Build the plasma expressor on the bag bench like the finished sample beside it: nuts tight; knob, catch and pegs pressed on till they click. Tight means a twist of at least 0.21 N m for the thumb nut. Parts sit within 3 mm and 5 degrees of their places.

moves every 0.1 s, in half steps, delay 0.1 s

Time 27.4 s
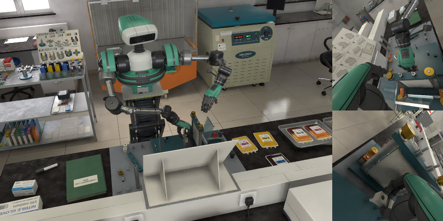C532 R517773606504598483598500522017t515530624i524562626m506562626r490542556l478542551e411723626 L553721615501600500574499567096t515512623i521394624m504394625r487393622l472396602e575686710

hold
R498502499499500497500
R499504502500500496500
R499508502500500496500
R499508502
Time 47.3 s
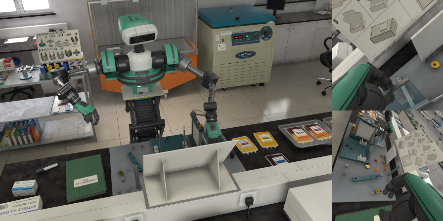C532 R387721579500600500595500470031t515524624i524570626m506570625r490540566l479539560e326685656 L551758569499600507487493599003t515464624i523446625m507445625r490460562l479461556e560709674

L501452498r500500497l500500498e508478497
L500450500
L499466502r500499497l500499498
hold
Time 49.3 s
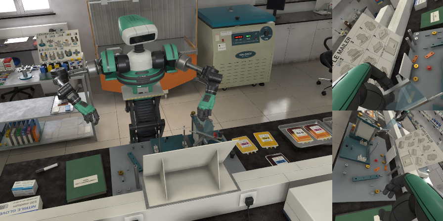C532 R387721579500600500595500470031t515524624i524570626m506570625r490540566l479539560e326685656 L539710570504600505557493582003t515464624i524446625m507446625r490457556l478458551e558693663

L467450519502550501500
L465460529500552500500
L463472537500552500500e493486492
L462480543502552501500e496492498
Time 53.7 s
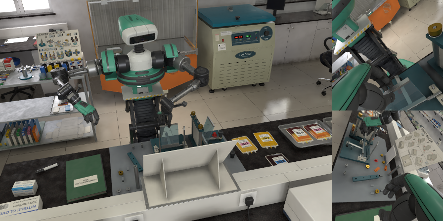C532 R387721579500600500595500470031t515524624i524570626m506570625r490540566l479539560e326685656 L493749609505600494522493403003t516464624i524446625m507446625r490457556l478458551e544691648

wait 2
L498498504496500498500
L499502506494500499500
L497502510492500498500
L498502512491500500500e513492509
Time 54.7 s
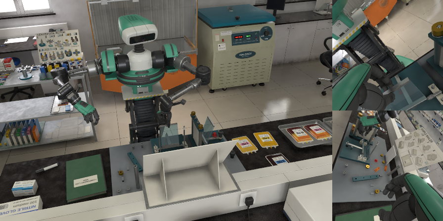C532 R387721579500600500595500470031t515524624i524570626m506570625r490540566l479539560e326685656 L493750611507599486522485403003t516464624i524446625m507446625r490457556l478458551e547690651

hold
L499498502
hold
hold
L502496501
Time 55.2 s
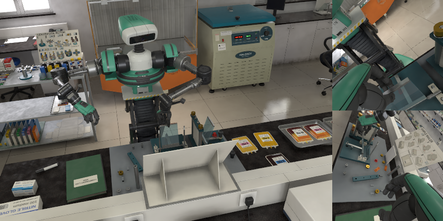C532 R387721579500600500595500470031t515524624i524570626m506570625r490540566l479539560e326685656 L492751612508598484521483404003t516464624i524446625m507446625r490457556l478458551e548690652

hold
hold
L500500500t502480492i498511496m499508496
Lt501493498i499504499m500503499
Lt500501500i500499500m500499500
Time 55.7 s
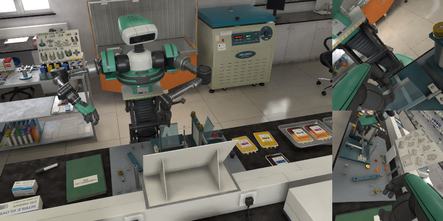C532 R387721579500600500595500470031t515524624i524570626m506570625r490540566l479539560e326685656 L493751612508598484521483404003t516464624i525446626m507446625r490457556l478458551e548690652

Lt500501500m500499500
Lt500501500i500498500m500498500
L500498500t500501500i500498500m500498500
Lt500505500i500493500m500493500r500501501l500501501
Lt500508500i499490500m500490500r500501502l501503503
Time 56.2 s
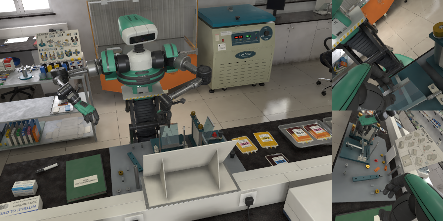C532 R387721579500600500595500470031t515524624i524570626m506570625r490540566l479539560e326685656 L493751612508598484521482404009t516467624i524444626m507443626r490457556l478458551e548690652

Lt500506500r500502506l501503506
Lt500502500r500501504l501501504
Lr500501507l500500502
Lm499499500r500501505l500500502
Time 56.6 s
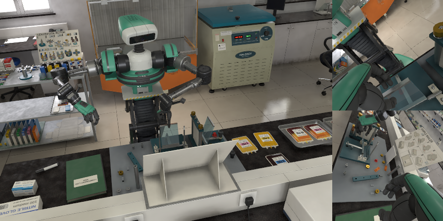C532 R387721579500600500595500470031t515524624i524570626m506570625r490540566l479539560e326685656 L493750612508598484521482404025t516474624i523434626m507434626r490459561l478461556e548690652

Lt499500500
Lr500500502
Ll501500502
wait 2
R500476500 L500478500l500500501
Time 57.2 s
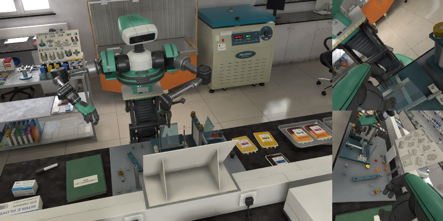C532 R387721579500600500595500470031t515524624i524570626m506570625r490540566l479539560e326685656 L493750612508598484521482404025t515473624i523434626m506433626r490460566l479461559e548690652

R502450501 L502454501500498500500
R502420501 L512436502502486501500
R500408500 L525434504504470502500
R500408500 L542430502504452502500e537470533
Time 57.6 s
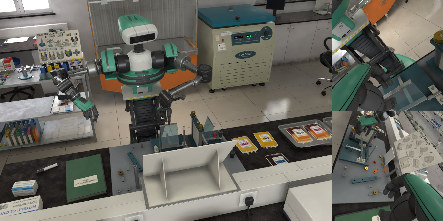C532 R387712579500600500595500470031t515524624i524570626m506570625r490540566l479539560e326685655 L493743612508598484525483405025t515473624i523434626m506433626r490460566l478461559e549687652

R502418501e515496472 L555430502504440502500e545470544
R502436501 L564434502504432505500e550476555
R502452501 L566438503503430506500e549482562
R501476503 L566444503503428506500e546484564
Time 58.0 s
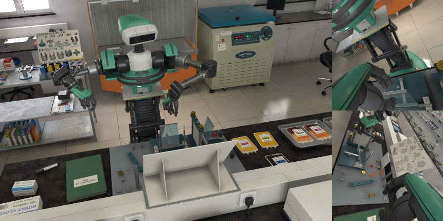C532 R387696579500600500595500470031t515524624i524570626m506570625r490540566l479539560e329684649 L503730613511599490559486420025t515473624i523434626m506433626r490460566l478461559e558682661

R500488500 L566446503504428505500
L566450503503426506500
L564452502502426505500
L566452503499428506500
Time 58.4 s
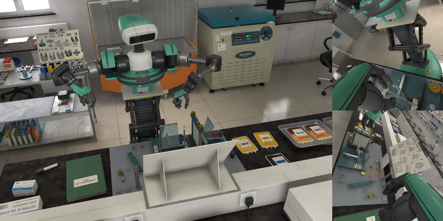C532 R387693579500600500595500470031t515524624i524570626m506570625r490540566l479539560e330684648 L516719614510600498590490458025t515473624i523434626m506433626r490460566l478461559e567679674

L568450504499428506500
R499500502 L570450505499428506500
L572450504499428506500
L577446504499428506500
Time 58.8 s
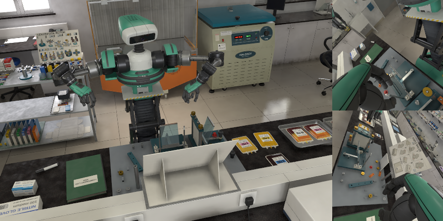C532 R387693579500600500595500470031t515524624i524570626m506570625r490540566l479539560e330684648 L529709615505600501600495508025t515473624i523434626m506433626r490460566l478461559e572678689

L579444505497432505500
L576446506498440504500
L570450505496450503500
L555460502497464501500
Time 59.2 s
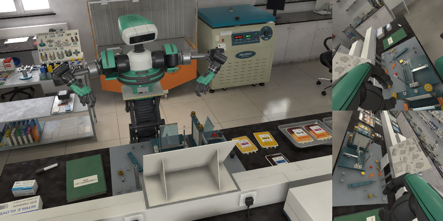C532 R387693579500600500595500470031t515524624i524570626m506570625r490540566l479539560e330684648 L544699616500600501585499552025t515473624i523434626m506433626r490460566l478461559e574678702

L539470502500476500500
L521484502500488500500
hold
hold
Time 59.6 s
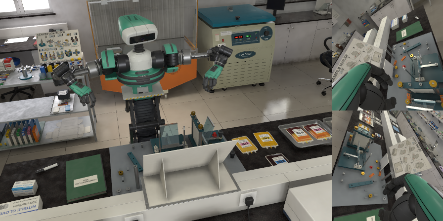C532 R387693579500600500595500470031t515524624i524570626m506570625r490540566l479539560e330684648 L552692616499600500574500568025t515473624i523434626m506433626r490460566l478461559e575677705

hold
R500504500e502508496 L498504499
R501516498e504526493 L499516497e500520496
R501534498e506548489 L501534498e502542492
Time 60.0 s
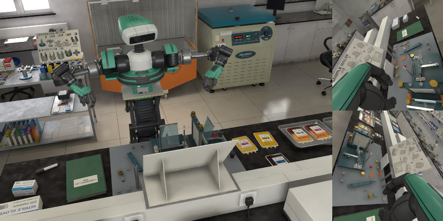C532 R387693579500600500595500470031t515524624i524570626m506570625r490540566l479539560e330684648 L552693616499600500574501567025t515473624i523434626m506433626r490460566l478461559e575677706

R499548497502500501500e504564488 L501550498502500501500e503562490
R499558497e503570490 L501560498e504570493
R501562498e501568494 L501562498e503568495
R502556501e501566494 L500556500e502564496
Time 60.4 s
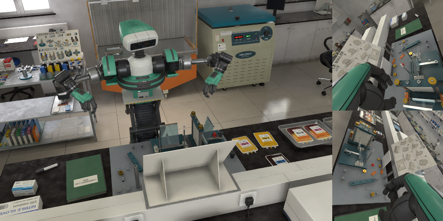C532 R387704578500600501595501470031t515524624i524570626m506570625r490540566l479539560e330695646 L552703616499600501574500567025t515473624i523434626m506433626r490460566l478461559e575688704

R499548502e501560494 L499548502e503560495
R499544502e501556494 L501544503e503556495
R500542500e501554494 L502542501e502552496
R500538500e502552492 L502540501e502548496
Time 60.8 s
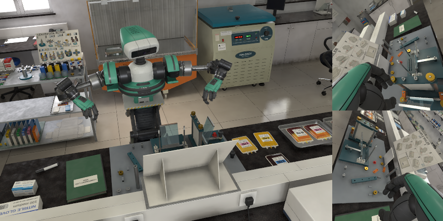C532 R387714578500600500595500470031t515524624i524570626m506570625r490540566l479539560e330708645 L552714616500600501574500567025t515473624i523434626m506433626r490460566l478461559e576700704

R499532502e503552490 L500532500e502546496
R500522504e506552485 L499522502e503548490
R500508504e506536488 L498506504499500502500e505532491
Re504516493
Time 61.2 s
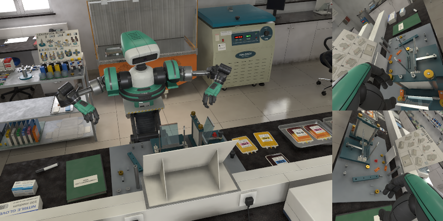C532 R387720579500600500595500470031t515524624i524570626m506570625r490540566l479539560e331718643 L552720616500600500574500567025t515473624i523434626m506433626r490460566l478461559e576709702

R500494500498500499500
R499500502
hold
hold
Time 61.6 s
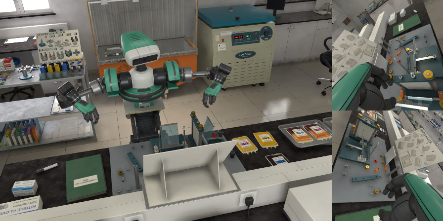C532 R387719579500600500595500470031t515524624i524570626m506570625r490540566l479539560e331720642 L552719616499600500574501567025t515473624i523434626m506433626r490460566l478461559e576711702

Lt500502501i500496501m500502499
Lt500512502i499485502m499512490
Lt500525501i497472501m499520474
Lt500533499i494468498m500519461
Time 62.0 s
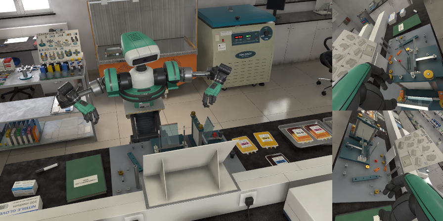C532 R387719579500600500595500470031t515524624i524570626m506570625r490540566l479539560e331720642 L552719616499600500574501567032t515480626i523424628m505441619r490460566l478461559e576711702

Lt500528497i494476496m501510463
Li495488497m501503476
hold
Lm500501496
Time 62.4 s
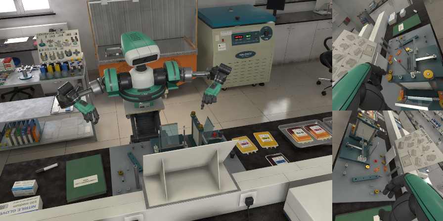C532 R387719579500600500595500470031t515524624i524570626m506570625r490540566l479539560e331720642 L552719616499600500574501567070t515511623i516395624m506456577r490460566l478461559e576711702

Li499499500
L491502491500498500500t500490502i499511502
L474508473500494500500t500484502i499517500
L453514451501492498500t501485499i500511501
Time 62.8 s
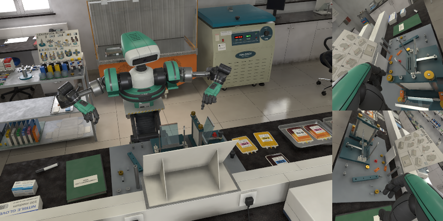C532 R387719579500600500595500470031t515524624i524570626m506570625r490540566l479539560e331720642 L551719615499600500573501568063t515507624i515402626m506457575r490460566l478461559e576711702

L438518434499488497500t500489495i500505498
L429520425498484499500t500491489i500506490
L425520423498480499500t501489484i501512483
L422522424498478499500t501490487i501510484
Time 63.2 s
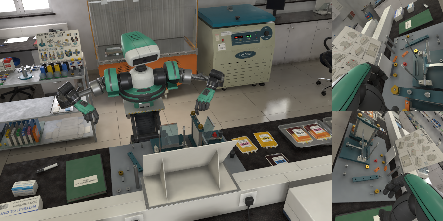C532 R387720579500600500595500470031t515524624i524570626m506570625r490540566l479539560e331720642 L539723602500600500567500574039t515490617i515416620m506457575r490460566l478461559e575717689

L422522424498476499500t501489492i501509491
R500500500 L423522422498474499500t499499499i499500501m500500499
L424522420498474499500t500493498i501507498m500500497r500500498l501500498
L424522420498474499500t501497499i501504499m501500500r500501500l501500500
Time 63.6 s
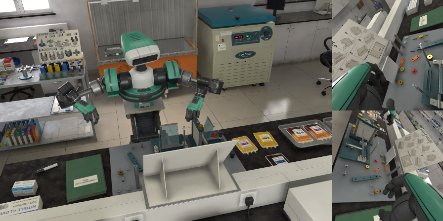C532 R387719579500600500595500470031t515524624i524570626m506570625r490540566l479539560e331720642 L524727587501600500554500584026t516481607i516424610m506457574r490460566l478461559e570721673

L423522422499474497500t500499499i501504496m500500499r500500499
L423522422499472497500t500502500i500501500m500500501r500500501l500500501
L423522422496472498500i500502500
L423524422498474499500t500494499i501508499m500500499r500500498l500500499
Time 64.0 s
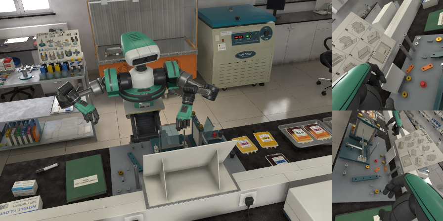C532 R387719579500600500595500470031t515524624i524570626m506570625r490540566l479539560e331720642 L509731571503600500537499593021t516479606i517429607m506457573r490460566l479461559e560722657

L425524423498476499500t501498500i500500501m500500501r500500501l500500501
L425522423499476497500r500500501e426486434
L426522421499478497500r500500501l500500501e421482439
L427520424498480499500t500501500i500498500
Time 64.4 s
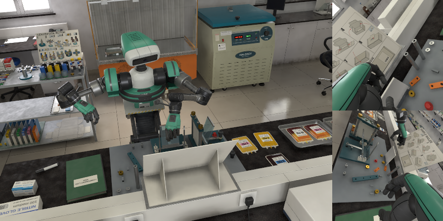C532 R387720579500600500595500470031t515524624i524570626m506570625r490540566l479539560e331720642 L494735555504600500521499598018t517477606i517430608m506457574r490460566l478461560e546721643

L433522429498482499500
L443518441498486499500
L458514456498492499500
L476508472498496499500
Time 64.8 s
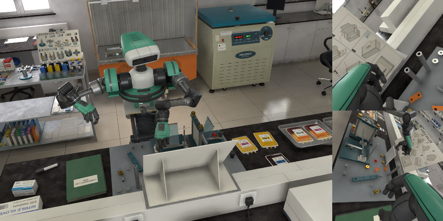C532 R387720579500600500595500470031t515524624i524570626m506570625r490540566l479539560e331720642 L481739542504600500511500599019t517477606i517429608m506457574r490460566l478461560e530718633

L491504486
hold
hold
hold
